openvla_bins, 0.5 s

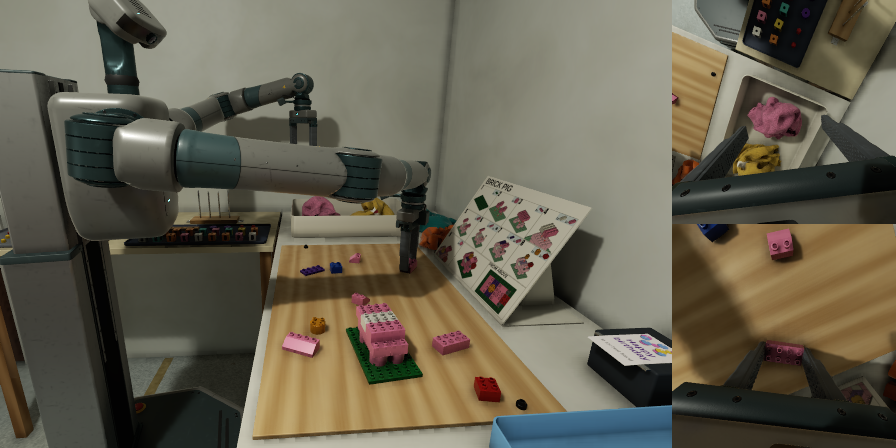R 211 112 1058, -2 96 28, 49 -23 84, 62. L -128 -270 1410, -1 96 28, -59 -23 77, 128. Base. Camera 429, 2 -96 -28

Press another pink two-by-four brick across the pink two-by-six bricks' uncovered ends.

124 110 105 128 135 130 100 128 128 128 128 128 128 255 128 128 128
